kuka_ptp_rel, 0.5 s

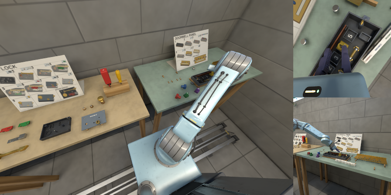R joints 65 52 4 73 -139 -16 -45, 439 -662 80, 48 -52 -70, -74 -67 0, 28. Torso joints 474. Base. Camera 9 156 614, 57 -23 -79, -38 -93 0

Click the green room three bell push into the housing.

PTP_REL {A1 -10.89, A2 -12.88, A3 -4.69, A4 29.22, A5 5.85, A6 29.03, A7 1.44}
